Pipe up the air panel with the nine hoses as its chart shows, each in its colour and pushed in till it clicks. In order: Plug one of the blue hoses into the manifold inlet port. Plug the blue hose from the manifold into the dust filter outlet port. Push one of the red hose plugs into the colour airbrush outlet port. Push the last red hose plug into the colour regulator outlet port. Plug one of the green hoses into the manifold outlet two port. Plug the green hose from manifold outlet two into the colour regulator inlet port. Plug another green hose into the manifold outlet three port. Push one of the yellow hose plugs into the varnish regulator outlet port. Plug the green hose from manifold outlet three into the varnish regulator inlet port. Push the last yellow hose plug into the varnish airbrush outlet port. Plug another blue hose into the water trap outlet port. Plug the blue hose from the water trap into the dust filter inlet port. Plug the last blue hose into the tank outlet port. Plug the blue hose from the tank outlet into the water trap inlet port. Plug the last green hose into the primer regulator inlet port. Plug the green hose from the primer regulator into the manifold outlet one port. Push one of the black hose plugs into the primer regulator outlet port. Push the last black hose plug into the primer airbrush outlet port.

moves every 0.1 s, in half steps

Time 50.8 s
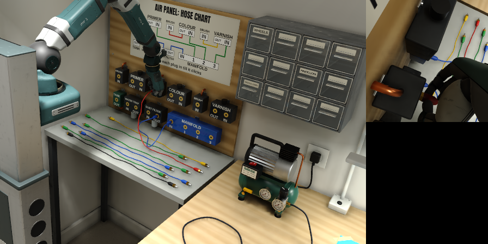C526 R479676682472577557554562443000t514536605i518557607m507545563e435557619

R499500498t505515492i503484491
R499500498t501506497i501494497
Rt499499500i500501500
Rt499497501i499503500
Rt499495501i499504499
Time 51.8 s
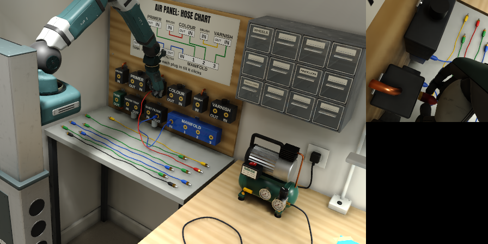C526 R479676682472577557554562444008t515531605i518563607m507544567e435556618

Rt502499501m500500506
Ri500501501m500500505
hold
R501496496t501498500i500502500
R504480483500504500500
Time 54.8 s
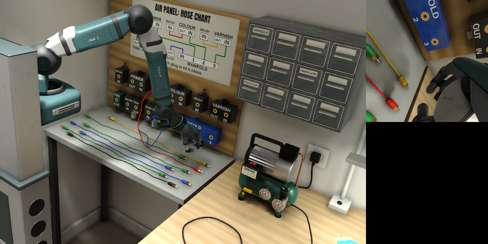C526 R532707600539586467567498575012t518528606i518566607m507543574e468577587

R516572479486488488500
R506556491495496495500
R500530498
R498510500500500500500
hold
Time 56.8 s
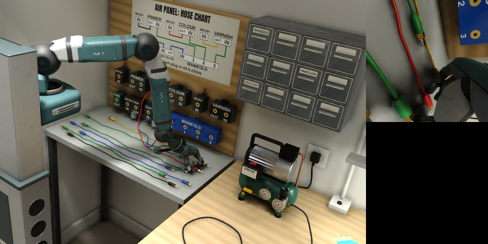C526 R536728599546581464562500579011t518528606i517565608m507543574e474597588

Ri501495500
Ri501495500
Rt500502500i501495500
Ri500495500
Rt500502500i500499500
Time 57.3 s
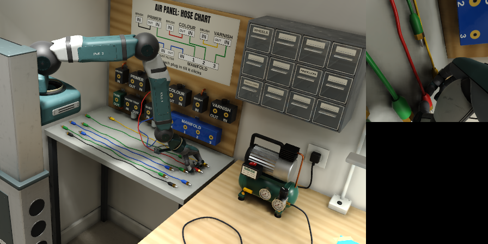C526 R536727599546581464562500579004t517533607i518559608m507543574e474597588

Rt500500499i500498499
Rt501503498i501496498m500500497
Rt501504497i501495497
Rt500502499i500497499m500500497
Ri501497498m500500497
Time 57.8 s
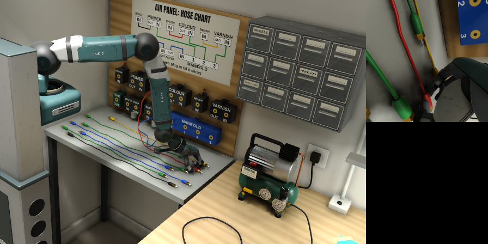C526 R536728599546581464562500579003t518534606i518558608m507543571e474597588

Rt500500499i501498499m500500497
Rm500500497
R500496500t500501499i500497498m500500497
R497468503498498500500t500502499i500496498m500500497
R494436509496494499500t499500500i500498499m500500497
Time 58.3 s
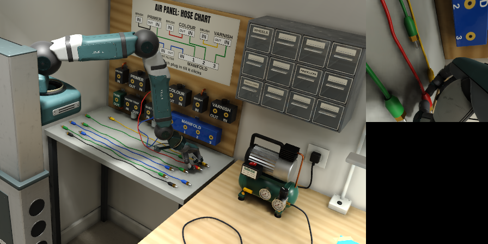C526 R535723600547581464561501580003t518534605i518558607m507543566e474594588

R481422524487484501500m500501498
R467426541479472503500
R458440553472462503500t500502499i500497498
R452452560468456504500m500501499
R449456561468454504500t501503499i501496498
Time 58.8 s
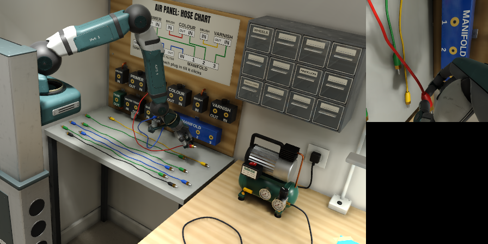C526 R525705613557573462532522592003t518534606i518558607m507545564e465575595

R449456561470454503500t500503498i501495497
R449456561471454501500t500504498i501494497m500500499
R449458561471452501500
R450458559471452501500t500506498i502492497
R450458559473452499500
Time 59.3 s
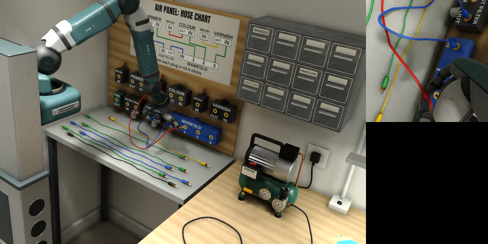C526 R512693629572564473491548587003t518534606i519558608m507545563e454562603

R450456559473452499500
R452456558475452500500
R452458558476450498500
R452458558476450498500
R452456558478450498500
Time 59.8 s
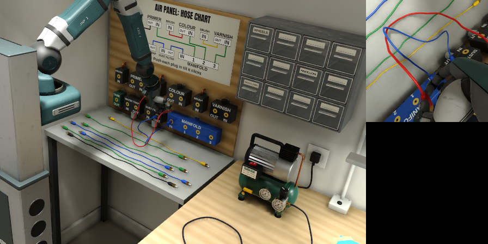C526 R499681645581558495456566560003t518534606i520558608m507545563e441552607

R456458559478452498500
R473468559482460497500
R493480560488472499500
R511492554494484500500
R519500546498492500500
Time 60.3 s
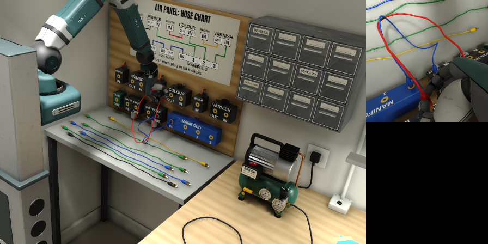C526 R495675660581558510443573538003t518534606i520558608m507545563e435550611

R512502526
R504500509t500505498i500494497
hold
Rt500502499i499496498
Ri500496498m500500501
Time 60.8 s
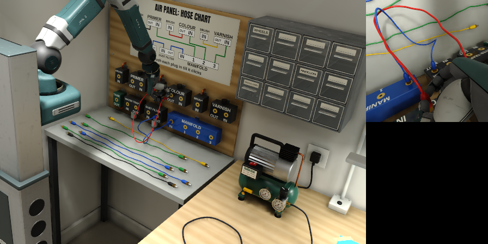C526 R497675663581558511443573537003t518534606i518558608m507545563e435552612

R501498504500508506500
R503496511501516511500m500499502
R505498514500512508500
R507500512
hold
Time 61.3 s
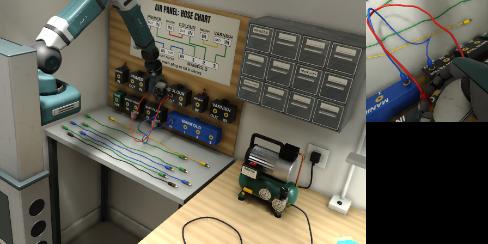C526 R498675666578562505442570542003t518534606i518558608m507544565e436553613

hold
Rt500503498i501495497
Rt500504498m500501499
R499500498498500501500t499505498i501494497
R495500495495500505500i501493496m500501498
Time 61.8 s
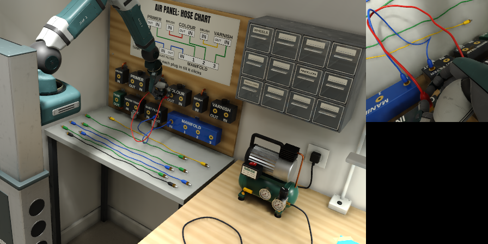C526 R498675665578563505441570541003t518534606i518558608m507545564e436553613

R497500495492500508500t500505498i501494497
R499500498492500508500t500502499i501496498
Rm500499501
hold
Rm500499502
hold
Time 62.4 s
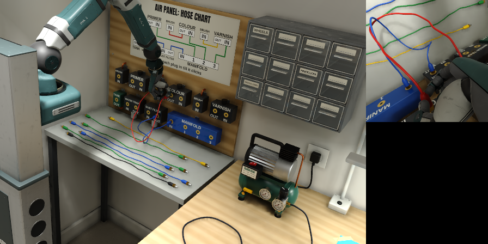C526 R497675665575566502438569538003t518534606i519558608m507544564e436553614

hold
R504500501500502502500
R506500501
R507500506500500500500
R505500505
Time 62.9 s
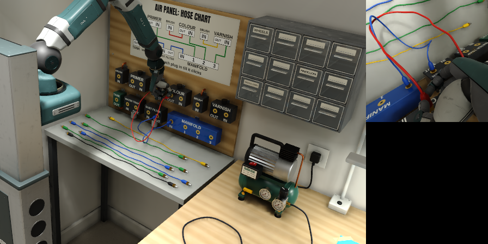C526 R498675665575567501438569538002t518534606i519558608m507544565e437554614

hold
hold
hold
hold
R501500504497502503500t500503499i501495497m500500501
R500498506494506509500t500506497i501492495
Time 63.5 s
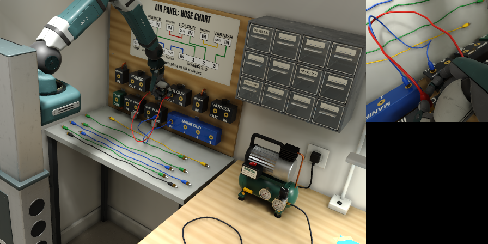C526 R498675666574567500438568538002t518534606i519558608m507544565e437555615

R502498507t501509496i502490494m500501499
Rt501512494i503488493
R503500503t501514492i503486491m500501498
R503502503498498501500t500517491i500485490
R508504510495494503500t500519489i497485489
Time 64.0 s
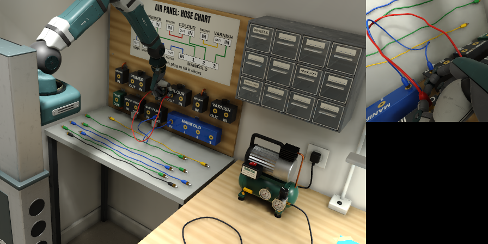C526 R499675666572569497436567537002t519533606i522556607m507545564e438556615

R513500520493492502500t502521487i502482487m500500499
R519498523493490504500t501522486i503481486
R520498526493490502500
R519498523498494501500t500521486
hold
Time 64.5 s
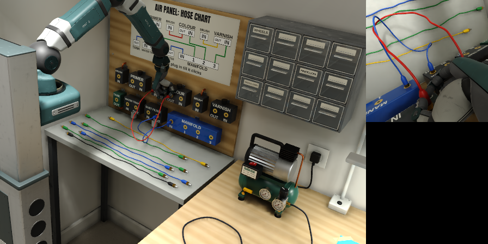C526 R501676669569572498431567528002t522535606i519557607m507545563e440560618

hold
hold
R505498503
R499500496t499516491i503485490
R499500496500500500500t499505497i501494497
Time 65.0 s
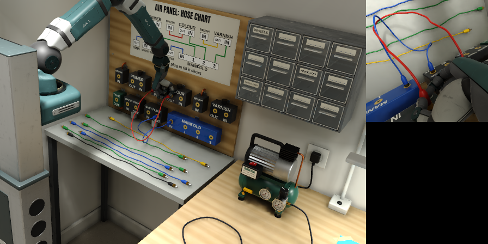C526 R500676669570572498432567528001t523535606i518557608m507545563e439559617

Rt500499500i500501500
R500500498t501496501i501503500
Rt501495501i500505500
Rt497494500i499506500m500499505
Rt496498500m500498507
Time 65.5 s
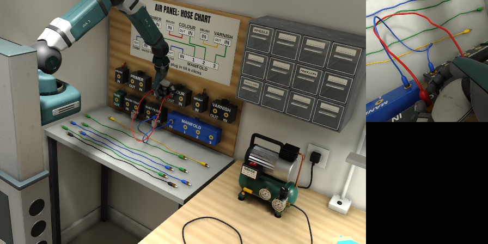C526 R500676669570572498431567528011t521528607i518563608m507544565e439559617

Rt496500500m500498507
Rm499500506
Rm499500505
Rt499501500
Ri500499500
hold
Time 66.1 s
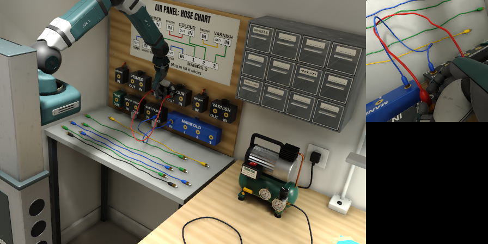C526 R500676669570572498431567528009t518530607i518565608m506543574e439559617

R496496499t499499500i499501500
R480482497500498500500
R464466489i500501500
R455468458502504499500
R458482429507516498500
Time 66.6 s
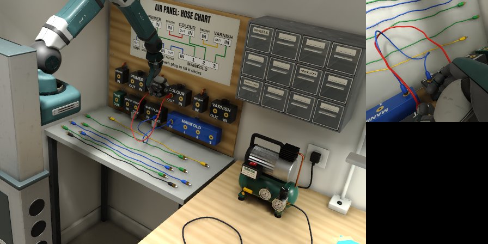C526 R494670665570571499432567529011t517529607i518566608m506543574e434552613

R482500425511534497500
R508516438517546498500
R525520451519550497500
R532514457521552497500
R533510459524552496500
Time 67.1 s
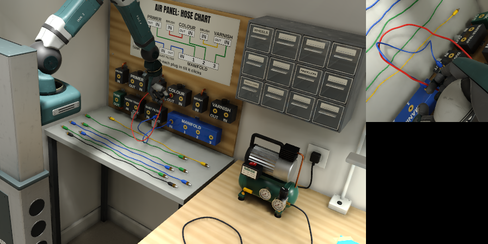C526 R496673646567571480457560567011t517529607i518566608m506543574e435547606

R535508461524550496500
R536506464526550496500
R536506464526548496500
R538510464526548496500
R539514462528548497500
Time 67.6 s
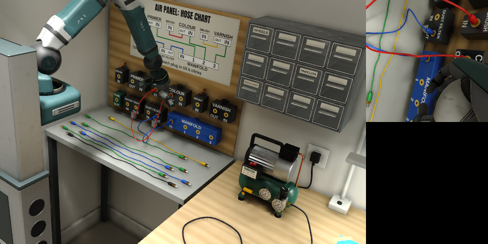C526 R506676636557576468497540591011t517529607i518566608m506543574e440548601

R539524462530548497500
R537534462530546497500
R537556460530546497500
R535576461530544495500
R530596464528536495500
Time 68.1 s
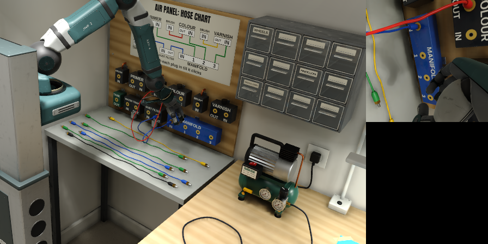C526 R515691626545584469538513591011t517529607i518566608m506543574e452557599

R524608469524530496500
R519606476517524496500
R513596483513516497500
R505580489507510498500
R501560496502504499500
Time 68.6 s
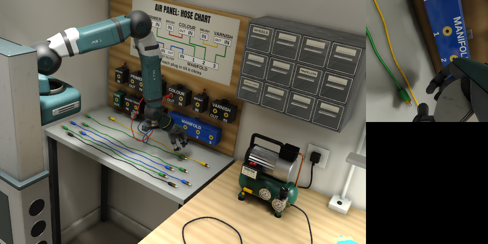C526 R519717621541587473554500584011t517529607i518566608m506543574e466581600

R500532500
hold
hold
R498500501500500500500
R500504502
R502522507
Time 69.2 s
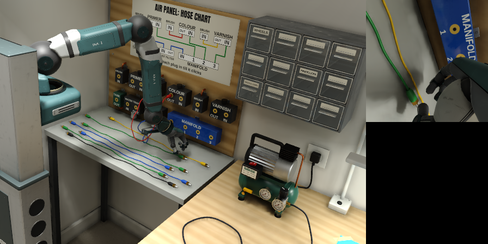C526 R519719621541587473554500584011t517529607i518566608m506543574e467586601

R505540512500498500500
R503540511
R500532506
R500516502
hold
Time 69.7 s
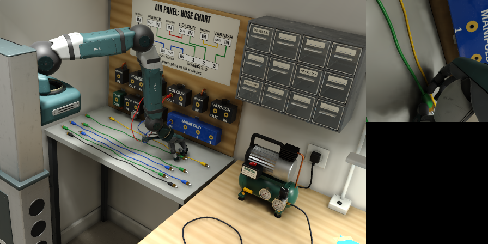C526 R520728623542587474553500585011t517529607i518565608m506543574e468594603

Rt500505500i500495500
R498502500
hold
Ri501495500
Ri501495500
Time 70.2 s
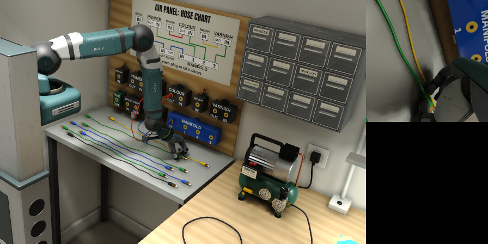C526 R519728623542587474553500585004t517534607i518562608m506543574e468594603

Rt501501500i501495500
Rt500499499i500498499
R499504498t501503498i501495498m500501499
Rt501506496i501493496m501500497
Rt501507497i501492497
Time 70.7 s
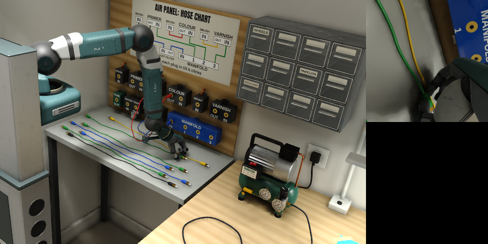C526 R520728623542587474553500585003t518534606i519559608m506543573e468594603

Ri501493497m500500497
Rm500500497
Rm500500497
Rt500507497m500500497
hold
R499498498m500500497
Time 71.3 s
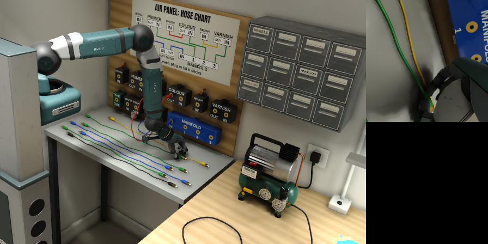C526 R519728623542587474553500585002t518534606i518558608m507543567e468594603

R500472500498498500500
R500444500494494500500t501506497m500500497
R503436505482482497500t501503498i501495498m500501498
R504450509472470497500i501496499
R506470510468464498500t500503499m500501500
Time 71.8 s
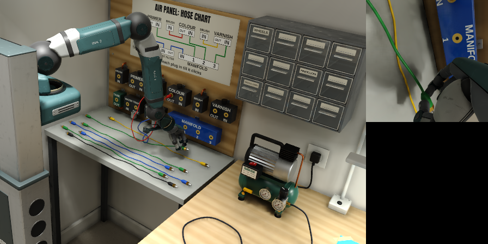C526 R520716624547583469541510590003t518534606i518558608m507544564e465582602

R506484510466462497500m500500501
R504490509468460498500i500496498
R504492509468460498500m500500501
R504492509468460498500
R504492509469460498500
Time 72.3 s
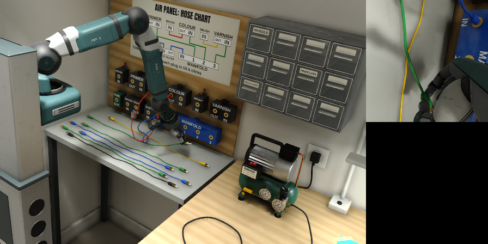C526 R522712626561571465507539592003t518534607i518558608m507544565e463579604

R504494507469458498500
R504494507471458499500
R504492507471458499500
R504492507471456499500
R506490508473456499500
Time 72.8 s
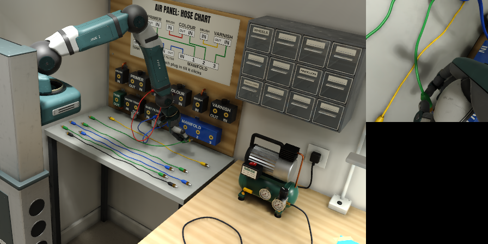C526 R523710629575561475473563573003t518534607i518558608m507544565e462578605

R507490506473456499500
R507492506475456500500
R510492509477458500500
R516494519481462501500
R523496531485470500500
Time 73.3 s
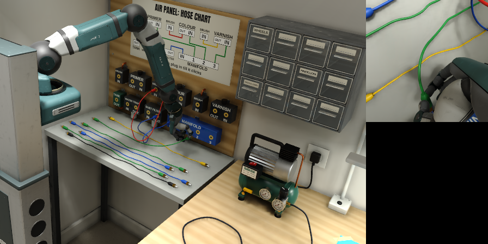C526 R526708632581558492451575544003t518534607i518558608m507544565e461578606

R526502536492482500500
R524504535498492500500
R515502522500496500500
hold
hold
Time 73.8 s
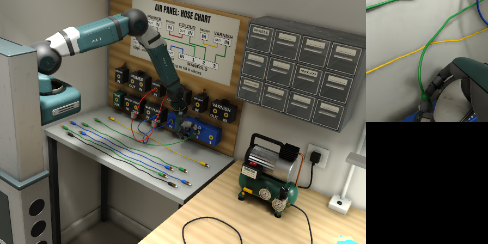C526 R531708640582558499446577533003t518534607i518558608m507544565e462582608

hold
R502498507501496496500
R505498514502492492500
R505498512501494494500
R506498510
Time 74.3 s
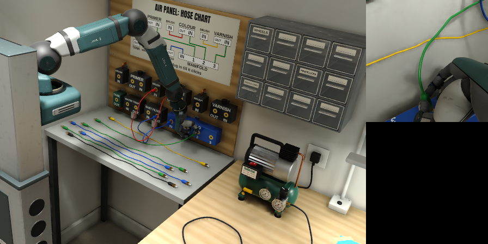C526 R532707642584554503448579532003t518534607i518558608m507544565e461582609

R505500505
hold
hold
R501500502500498498500t501505498m500500501
R503500505501496496500t501508496i501493496
